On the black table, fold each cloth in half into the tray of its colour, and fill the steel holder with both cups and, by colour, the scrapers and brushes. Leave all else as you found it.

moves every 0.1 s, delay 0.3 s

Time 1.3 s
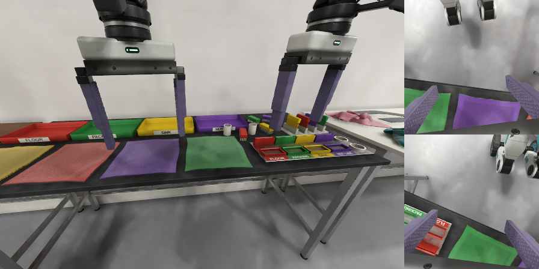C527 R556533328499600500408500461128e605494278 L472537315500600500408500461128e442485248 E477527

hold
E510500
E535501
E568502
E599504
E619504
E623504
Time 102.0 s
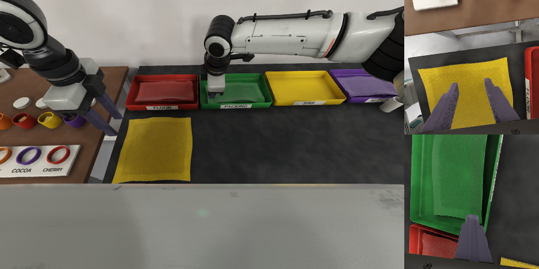C560 R509604354500595531502531405000e577529303 L434590309500600500496500600050e372529267 E500560

R497487496499500500500
R497487496498500500500
R496487496
R496488497499500500500
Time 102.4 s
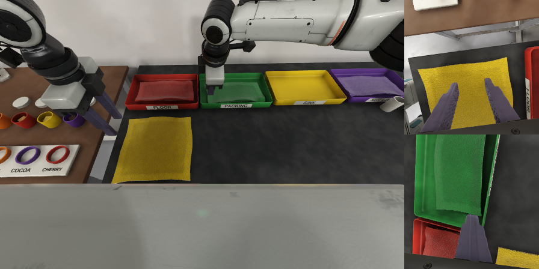C560 R507597352499596528502528404000e576524303 L434590309500600500496500600050e372529267 E500560

R498490497499500500500
R499495498
hold
R500500500
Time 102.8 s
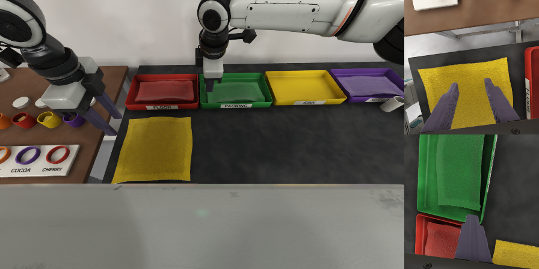C560 R506592351499596526502526404000e575522303 L434590309500600500496500600050e372529267 E500560

hold
R499500500500500500540
R497500496499500500540
R494500490498500500540
R489500482496500500540
R485500475495500500532 L500501500
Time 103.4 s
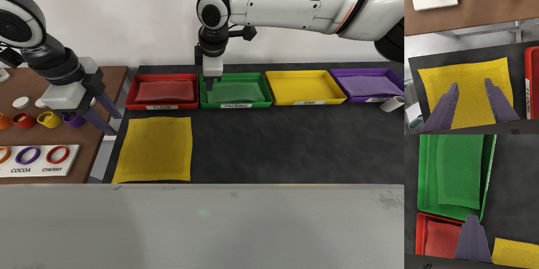C560 R505591350499597526502526403000e575521303 L434590309500600500496500600050e372529267 E500560

R483501471495499499500
R482501469494499499500e488497501 L500501499
R480500468494500500500e486497501 L500501500
R481499467494500500500e486498501 L500501500
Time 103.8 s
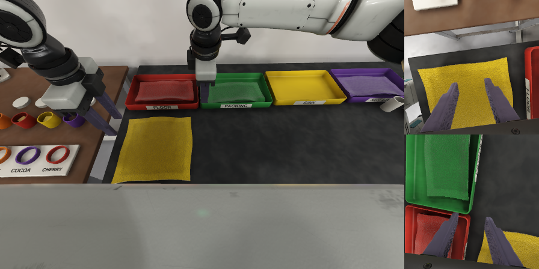C560 R500591342499598520502520402050e572521303 L434590309500600500496500600050e372529267 E500560

R481499468493499500500 L501501500
R481500468493499500500 L501501500
R481501468494500500500 L500502500
R482502469494500500500 L500503499
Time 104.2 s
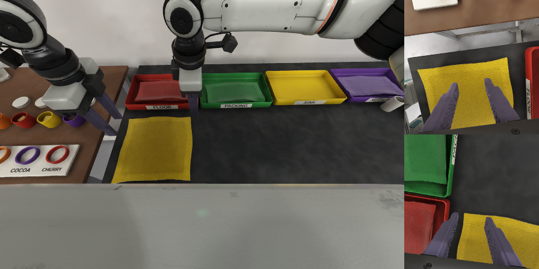C560 R492591327500599511503511401050e566520304 L434590309500600500496500600050e372529267 E500560

R485508472495499500500 L500509496
R490515477496499500500 L500515494
R495521483e495508501 L500521492
R498525487 L500525491
